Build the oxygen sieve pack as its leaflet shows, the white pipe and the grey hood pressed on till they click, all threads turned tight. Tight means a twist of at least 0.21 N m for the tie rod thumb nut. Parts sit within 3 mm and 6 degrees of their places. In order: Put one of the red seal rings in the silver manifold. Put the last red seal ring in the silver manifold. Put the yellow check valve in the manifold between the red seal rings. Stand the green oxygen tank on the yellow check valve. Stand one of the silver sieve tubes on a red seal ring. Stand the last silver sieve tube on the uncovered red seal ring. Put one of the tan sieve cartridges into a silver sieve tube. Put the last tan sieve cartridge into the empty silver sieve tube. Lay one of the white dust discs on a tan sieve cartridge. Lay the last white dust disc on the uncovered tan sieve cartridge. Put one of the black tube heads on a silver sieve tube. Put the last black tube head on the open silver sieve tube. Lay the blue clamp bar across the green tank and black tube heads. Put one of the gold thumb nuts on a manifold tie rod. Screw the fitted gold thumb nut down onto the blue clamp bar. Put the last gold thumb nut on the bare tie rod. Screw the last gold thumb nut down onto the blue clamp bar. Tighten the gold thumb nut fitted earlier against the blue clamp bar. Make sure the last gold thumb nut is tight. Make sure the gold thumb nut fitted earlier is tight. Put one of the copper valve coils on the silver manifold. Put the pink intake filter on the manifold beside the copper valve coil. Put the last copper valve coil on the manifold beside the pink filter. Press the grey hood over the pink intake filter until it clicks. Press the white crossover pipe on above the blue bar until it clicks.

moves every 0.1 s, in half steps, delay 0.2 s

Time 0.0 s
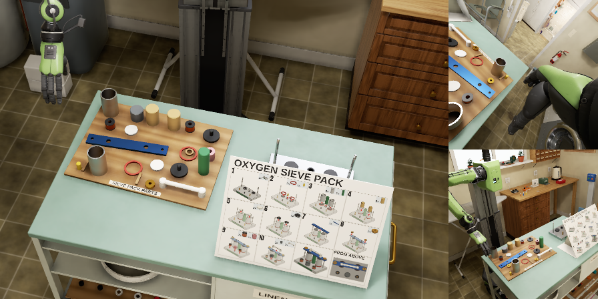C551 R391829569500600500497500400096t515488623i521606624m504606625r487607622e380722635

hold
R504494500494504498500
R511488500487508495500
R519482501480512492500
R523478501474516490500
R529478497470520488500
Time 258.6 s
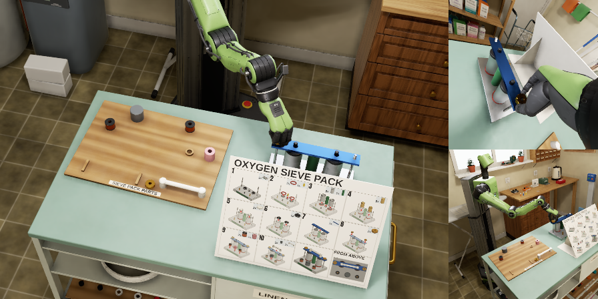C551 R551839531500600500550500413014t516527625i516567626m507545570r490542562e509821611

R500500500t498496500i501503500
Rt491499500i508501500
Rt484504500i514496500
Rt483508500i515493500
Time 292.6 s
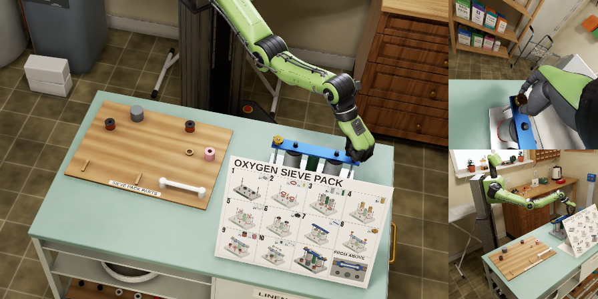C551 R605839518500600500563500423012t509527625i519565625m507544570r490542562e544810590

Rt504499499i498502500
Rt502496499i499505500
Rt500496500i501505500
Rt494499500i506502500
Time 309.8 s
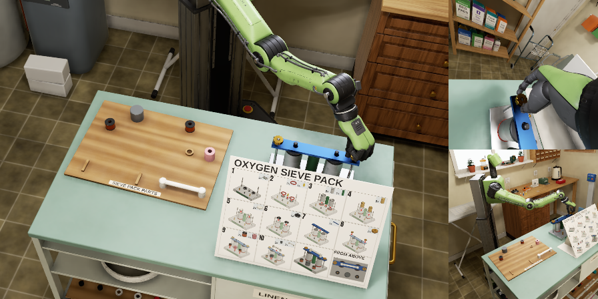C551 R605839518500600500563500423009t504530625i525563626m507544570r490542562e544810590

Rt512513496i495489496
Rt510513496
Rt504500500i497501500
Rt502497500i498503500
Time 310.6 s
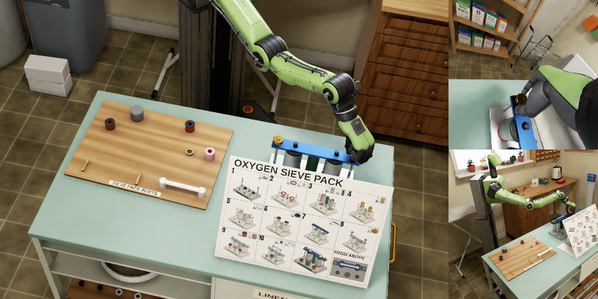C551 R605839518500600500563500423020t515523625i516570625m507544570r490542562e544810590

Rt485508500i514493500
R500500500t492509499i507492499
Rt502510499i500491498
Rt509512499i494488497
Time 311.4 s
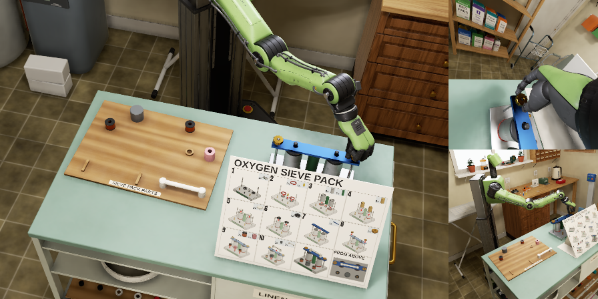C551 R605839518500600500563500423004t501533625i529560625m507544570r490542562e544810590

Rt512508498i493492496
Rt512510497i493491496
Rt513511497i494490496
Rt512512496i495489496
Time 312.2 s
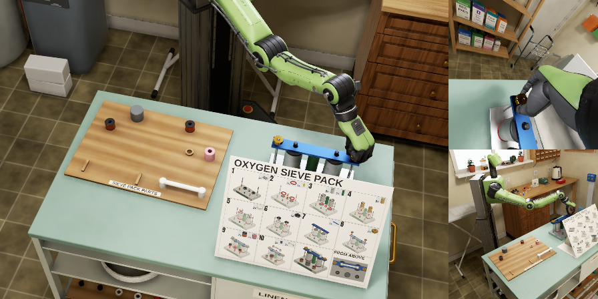C551 R605839518500600500563500423014t514526625i516566625m507544570r490542562e544810590

Rt500496500i501505500
R500500500t494499500i507502500
Rt487503500i512498500
Rt484507500i514493500
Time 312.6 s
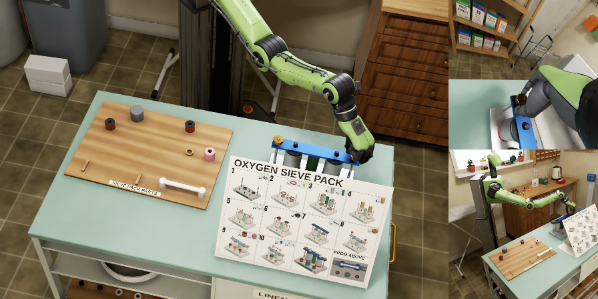C551 R605839518500600500563500423020t513523625i517570625m507544570r490542562e544810590

Rt489508500i510492500
Rt498509499i503491499
Rt506512499i496489498
Rt510513499i493488497
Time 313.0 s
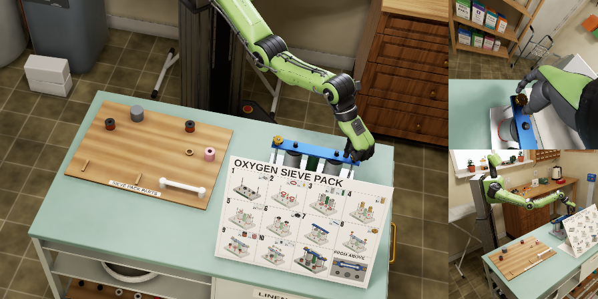C551 R605839518500600500563500423007t498531625i532562625m507544570r490542562e544810590

Rt511508500i494491498
Rt511507499
Rt511508499i494491497
Rt511508498i493491496
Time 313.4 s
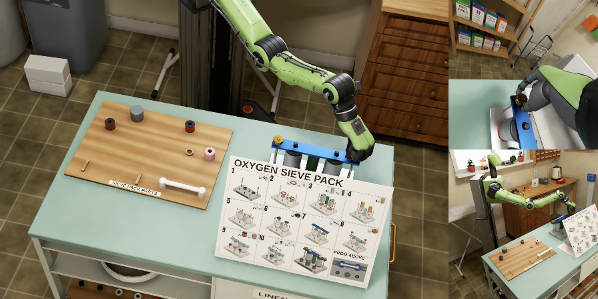C551 R605839518500600500563500423005t502532625i529561626m507544570r490542562e544810590

Rt512509497i493491495
Rt512510497i493491496
Rt512511496i494490496
Rt511513496i495489496
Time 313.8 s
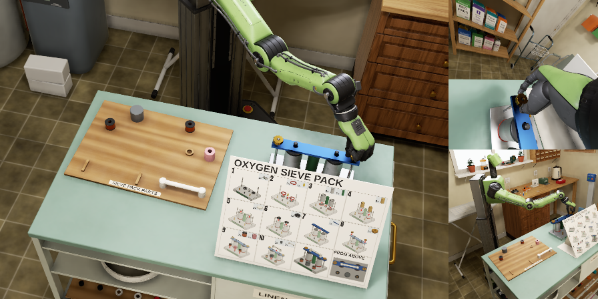C551 R605839518500600500563500423011t507528625i522564625m507544570r490542562e544810590

Rt509514496
Rt504500500i498501500
Rt502497500i499504500
Rt501496500i499505500
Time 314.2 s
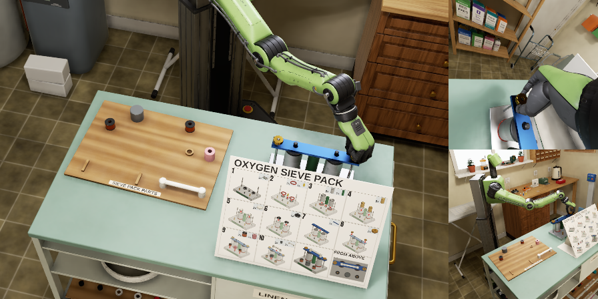C551 R605839518500600500563500423014t514526625i516566625m507544570r490542562e544810590

Rt496498500i503503500
Rt489501500i510499500
Rt485505500i515495500
Rt486508500i513493500
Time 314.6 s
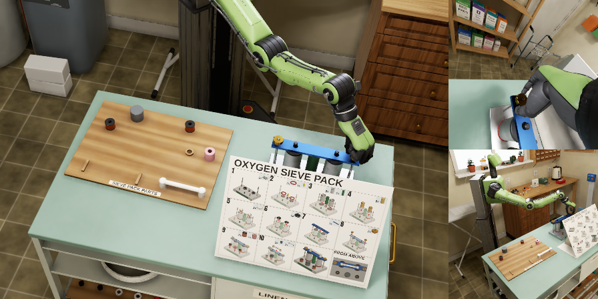C551 R605839518500600500563500423019t510523625i520570625m507544570r490542562e544810590

R500500500t494509500i506492500
Rt503511499i498490498
Rt510513499i494487497
Rt512508499i494490497
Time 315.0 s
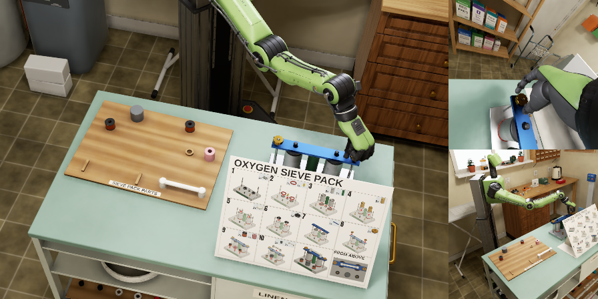C551 R605839518500600500563500423005t499533625i531560625m507544570r490542562e544810590

hold
Rt511507499i494491497
Rt511508499i493491497
Rt512509498i493492496
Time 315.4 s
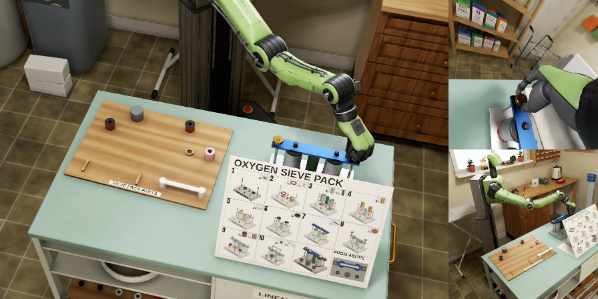C551 R605839518500600500563500423006t502532625i529560625m507544570r490542562e544810590

Rt513510497i493491496
Ri493490496
Rt512512496i494489496
Rt511513496i496488496
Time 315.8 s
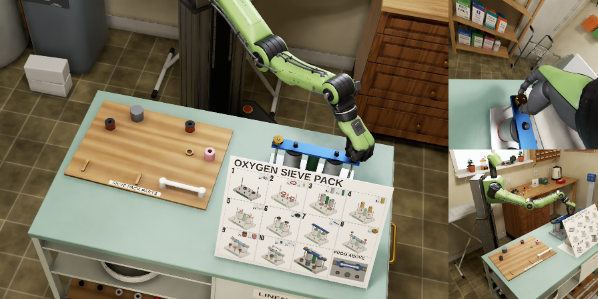C551 R605839518500600500563500423012t508528625i521565625m507544570r490542562e544810590

Rt505500500i497501500
Rt503498500i498503500
Rt501496500i499505500
Rt499497500i502503500
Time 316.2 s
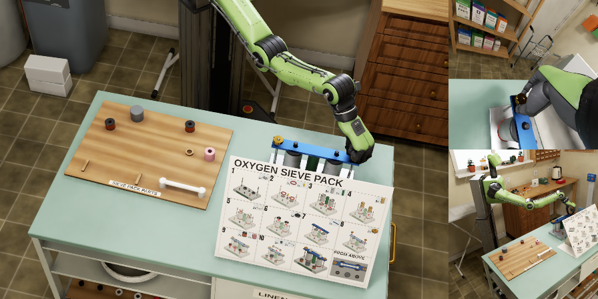C551 R605839518500600500563500423016t514525625i515567625m507544570r490542562e544810590

Rt492499500i508501500
Rt486504500i513497500
Rt485508500i514493500
Rt491509499i509492499
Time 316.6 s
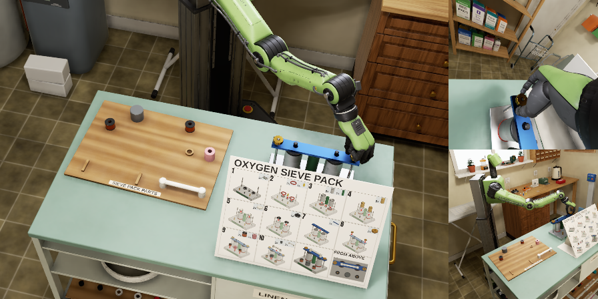C551 R605839518500600500563500423018t507524625i523569625m507544570r490542562e544810590

Rt500510499i501491499
Rt507512499i495489498
Rt510512499i493488497
Rt511508499i494491497
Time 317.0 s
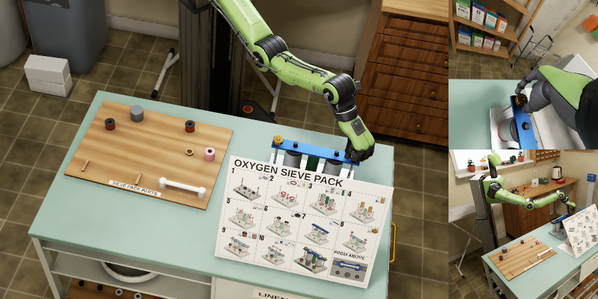C551 R605839518500600500563500423004t499533625i531560625m507544570r490542562e544810590

Rt511507499i494491497
Rt512507499i494491497
Rt512508498i493491496
Rt513509498i493491496
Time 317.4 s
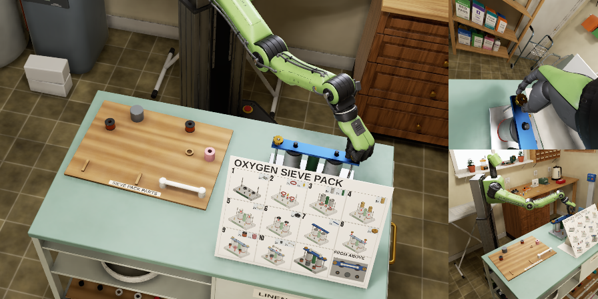C551 R605839518500600500563500423007t502532625i527562626m507544570r490542562e544810590

Rt513510497i493490496
Rt512512497i494489496
Rt511513496i496488496
hold
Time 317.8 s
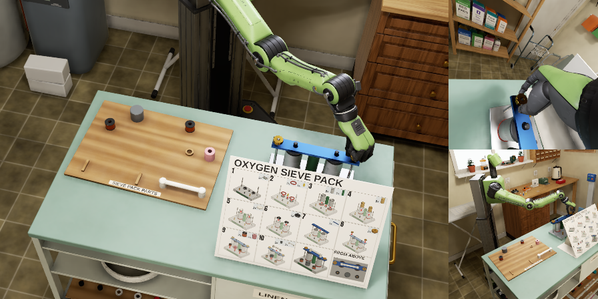C551 R605839518500600500563500423013t510527625i519565625m507544570r490542562e544810590

Rt503499499i498502500
Rt501496500i499505500
Rt500496500i500505500
Rt495498500i505502500
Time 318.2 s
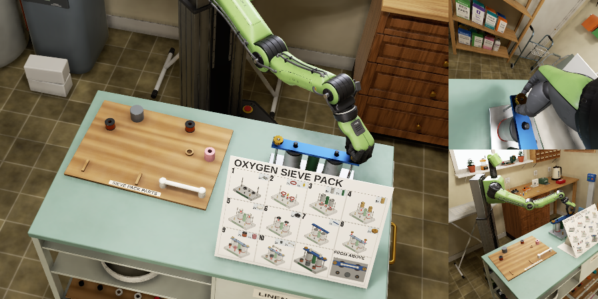C551 R605839518500600500563500423016t515525625i515568625m507544570r490542562e544810590

Rt488502500i511498500
Rt484506500i514494500
Rt487508500i512493500
R500500500t496509499i505492499
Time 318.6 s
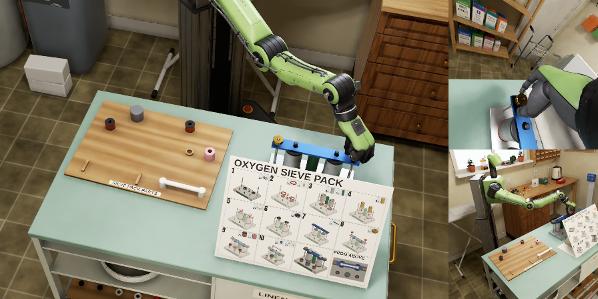C551 R605839518500600500563500423016t503525625i526568625m507544570r490542562e544810590

Rt505512499i497489498
Rt510513499i493487497
Rt512508500i494490498
Ri494491497
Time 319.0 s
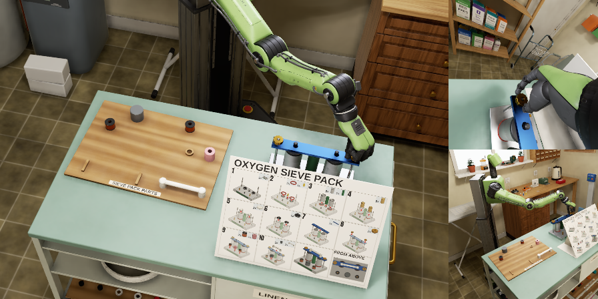C551 R605839518500600500563500423003t500534624i530560625m507544570r490542562e544810590

Ri494491496
Rt511508498i493491496
Rt513509497i493491496
Rt514509497i493491496
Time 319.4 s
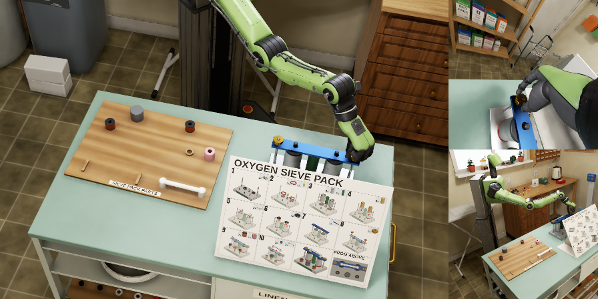C551 R605839518500600500563500423007t502531625i527562625m507544570r490542562e544810590

Rt513511497i493490496
Rt512512496
Rt510513496i496488496
Rt504500500i497501500
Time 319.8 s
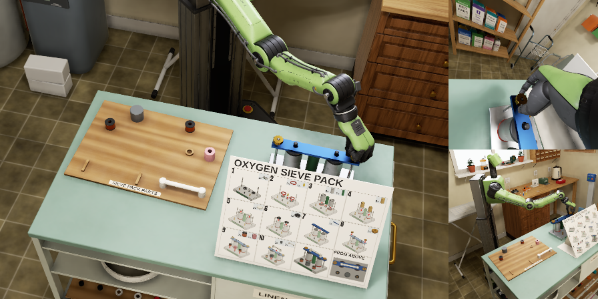C551 R605839518500600500563500423013t511527625i518566625m507544570r490542562e544810590

Rt502497500i498503500
Rt501496500i500505500
Rt498497500i503503500
Rt491500500i509500500
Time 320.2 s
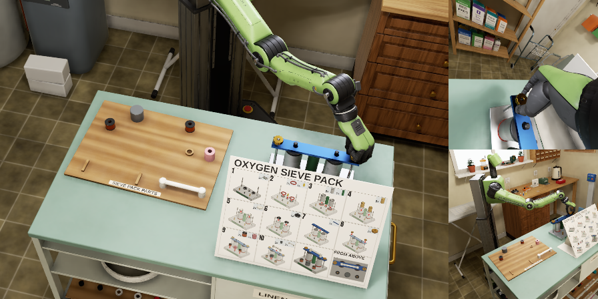C551 R605839518500600500563500423018t515524625i515569625m507544570r490542562e544810590

Rt485505500i514496500
Rt485508500i514493500
Rt492509500i508492500
Rt502510499i500490498
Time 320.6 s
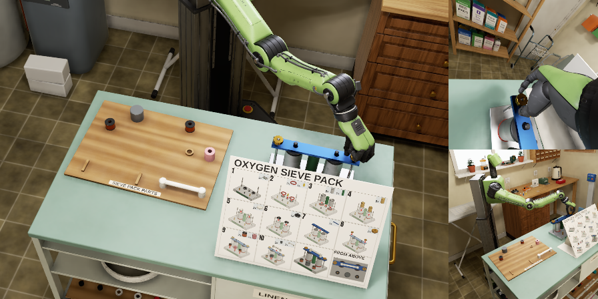C551 R605839518500600500563500423014t500527625i529566625m507544570r490542562e544810590

Rt509513499i494488497
Rt510512498i493488496
Rt511508499i494491497
Rt511507499i494491497
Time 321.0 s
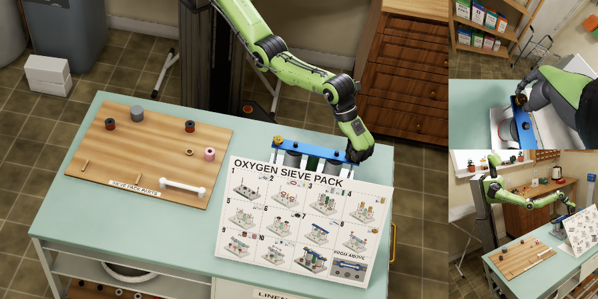C551 R605839518500600500563500423004t500534625i530560625m507544570r490542562e544810590

Rt512507499i493492497
Rt512508498i493492496
Rt513510497i493491496
Rt513511497i493490496
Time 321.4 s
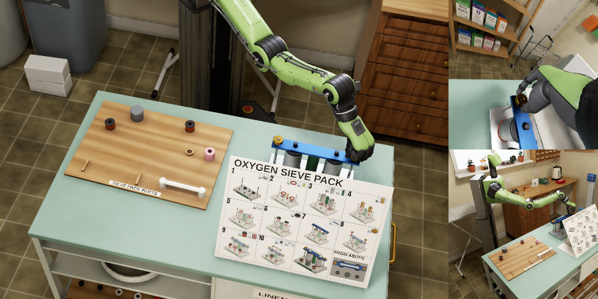C551 R605839518500600500563500423009t503530625i526563625m507544570r490542562e544810590

Rt513512497i494489497
Ri496489497
Rt510514496
Rt504498500i498502500
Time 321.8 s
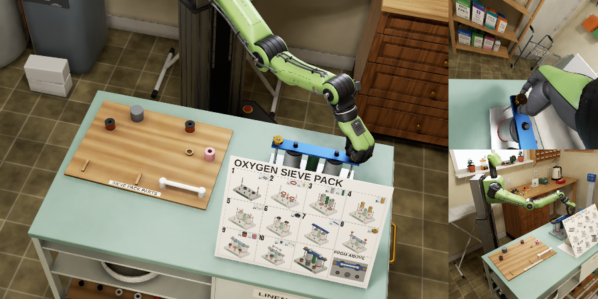C551 R605839518500600500563500423013t512527625i517566626m507544570r490542562e544810590

Rt502496500i499505500
Rt499496500i500504500
Rt494498500i506502500
Rt487502500i512497500
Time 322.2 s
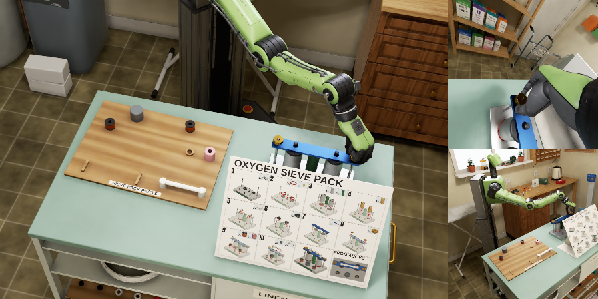C551 R605839518500600500563500423019t515524625i515570626m507544570r490542562e544810590

Rt484507499i515494499
Rt489509499i511492499
Rt498510499i503491499
Rt506511499i496489498
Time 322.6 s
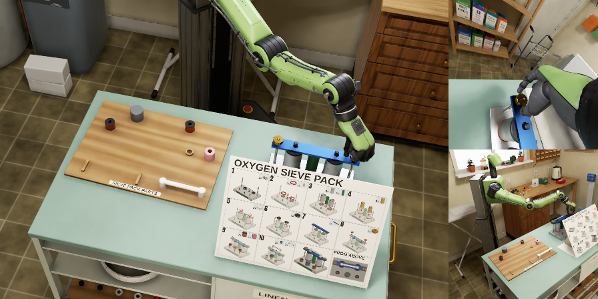C551 R605839518500600500563500423011t499529624i531565625m507544570r490542562e544810590

Rt510512499i493488497
Rt511508500i494491498
hold
Rt511508499i494492497
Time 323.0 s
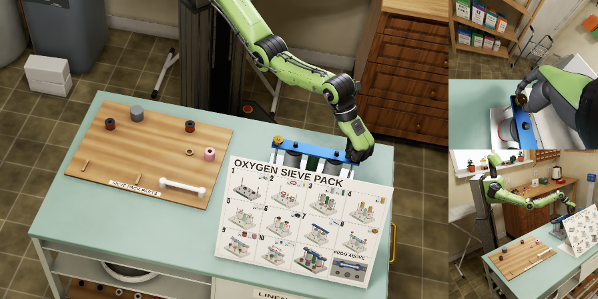C551 R605839518500600500563500423004t501533625i530560625m507544570r490542562e544810590

R500502500t512508498i493492496
Rt512509498i492491496
Rt513510497i493491496
Rt513511496i494490496
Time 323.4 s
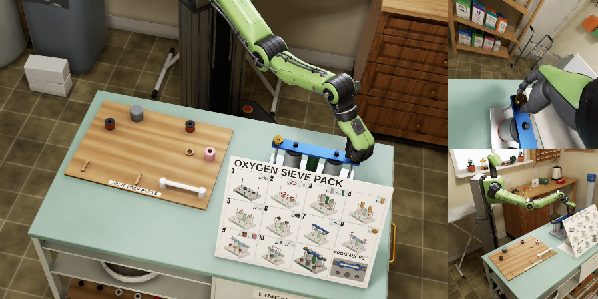C551 R605839518500600500563500423010t505529625i525563625m507544570r490542562e544810590

Rt512513496i495489496
hold
Rt504500500i497501500
Rt502497500i498504500
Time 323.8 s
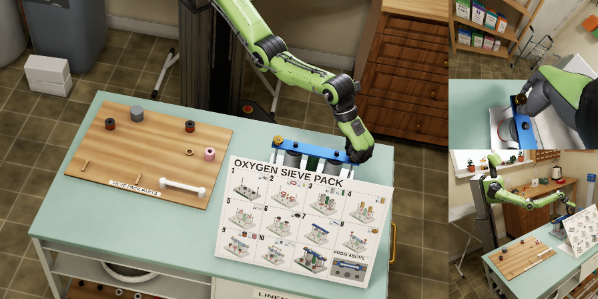C551 R605839518500600500563500423013t513527625i516566625m507544570r490542562e544810590

Rt501496500i499504500
Rt497497500i504503500
Rt490501500i510499500
Rt485505500i515495500
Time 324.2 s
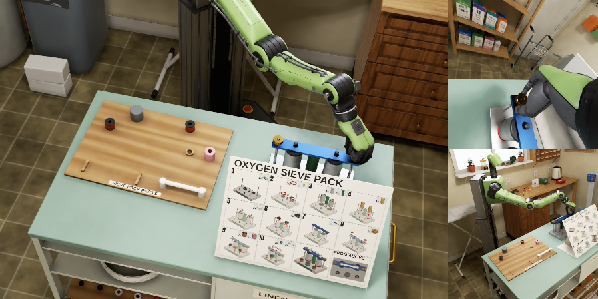C551 R605839518500600500563500423019t514523625i516570625m507544570r490542562e544810590

Rt486508500i513493500
Rt494509500i506492500
Rt503511499i498490498
Rt509513499i493487497
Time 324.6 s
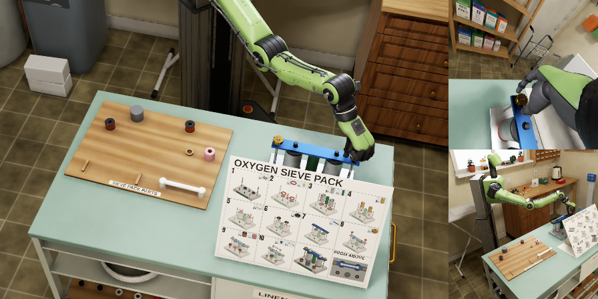C551 R605839518500600500563500423009t498530625i532563626m507544570r490542562e544810590

Rt512508499
Ri494491497
Rt511507499
Rt511508498i494491496
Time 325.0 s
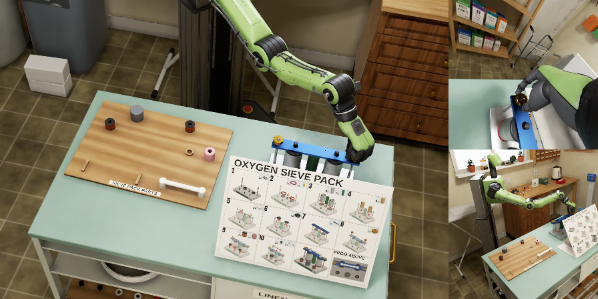C551 R605839518500600500563500423005t501533625i529560626m507544570r490542562e544810590

Rt512509498i493491496
Rt513509497i493491496
Rt513510497i493490496
Rt513512497i494489496
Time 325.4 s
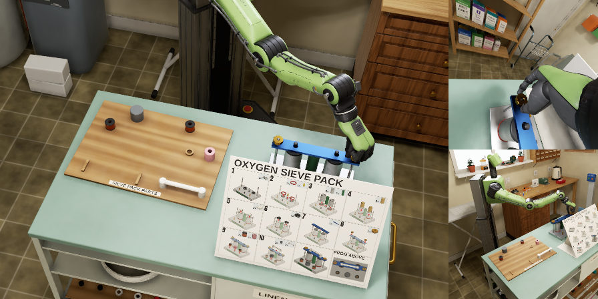C551 R605839518500600500563500423010t505529624i523564626m507544570r490542562e544810590

Rt512513497
Rt506500500i496501500
Rt504498500i498503500
Rt503496500i499505500
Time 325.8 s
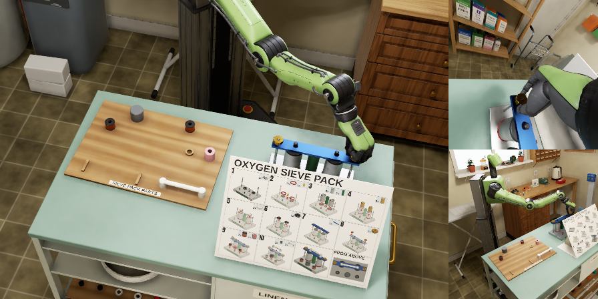C551 R605839518500600500563500423014t513527625i516566625m507544570r490542562e544810590

Rt500497500i502503500
Rt493499500i508501500
Rt486503500i513496500
Rt484507500i514493500
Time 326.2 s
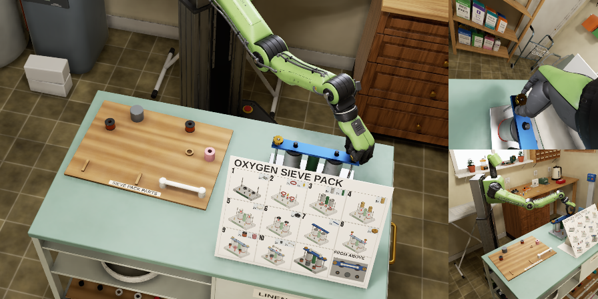C551 R605839518500600500563500423019t512523625i518570626m507544570r490542562e544810590

Rt490509499i509492499
Rt500510499i501491499
Rt508512499i495489498
Rt510512499i493488497
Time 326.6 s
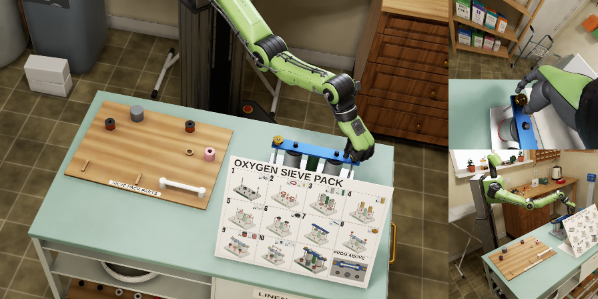C551 R605839518500600500563500423006t498532624i531561625m507544570r490542562e544810590

Rt511508500i494491497
hold
Rt512507499i494491497
Rt512508498i493491496
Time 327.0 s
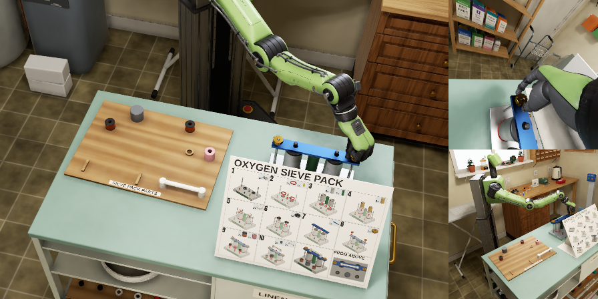C551 R605839518500600500563500423005t501533625i529561626m507544570r490542562e544810590

Rt513509497i493491496
Rt513510497i493490496
Rt513511497i494490496
Ri495489496
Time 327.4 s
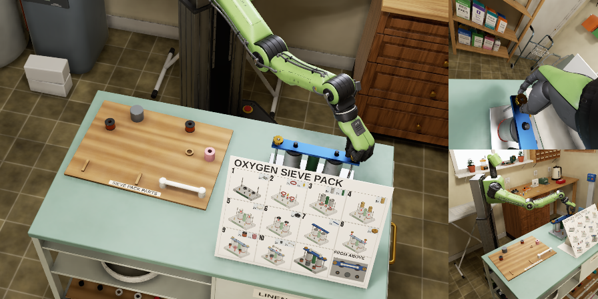C551 R605839518500600500563500423011t507529625i522564626m507544570r490542562e544810590

Rt510513496i497488496
Rt504499500i497502500
Rt503496500i499505500
Rt501496500
